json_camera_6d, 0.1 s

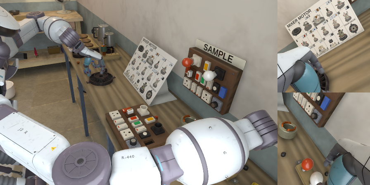R 351 224 734, -4 83 55, 56 -44 70, 32, tips 21 21 153, 21 94 155, 9 54 93. L -262 -120 1220, -3 84 54, -88 23 -41, 35, tips 21 -20 153, 21 -96 155, 9 -55 93. Camera 686, 4 -84 -54
{"right": {"position": [0.351, 0.224, 0.734], "rotation": [-0.829, -0.333, 0.449, 0.558, -0.439, 0.704], "gripper": 0.032, "thumb": [0.021, 0.021, 0.153], "index": [0.021, 0.094, 0.155], "middle": [0.009, 0.054, 0.093]}, "left": {"position": [-0.262, -0.120, 1.220], "rotation": [0.474, 0.491, -0.731, -0.880, 0.232, -0.414], "gripper": 0.035, "thumb": [0.021, -0.020, 0.153], "index": [0.021, -0.096, 0.155], "middle": [0.009, -0.055, 0.093]}}

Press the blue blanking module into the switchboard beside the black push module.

{"right": {"position": [0.351, 0.224, 0.734], "rotation": [-0.829, -0.333, 0.450, 0.558, -0.438, 0.705], "gripper": 0.032, "thumb": [0.021, 0.021, 0.153], "index": [0.021, 0.095, 0.155], "middle": [0.008, 0.055, 0.092]}, "left": {"position": [-0.293, -0.156, 1.274], "rotation": [0.482, 0.489, -0.727, -0.876, 0.237, -0.421], "gripper": 0.035, "thumb": [0.021, -0.020, 0.153], "index": [0.021, -0.095, 0.155], "middle": [0.009, -0.055, 0.093]}}
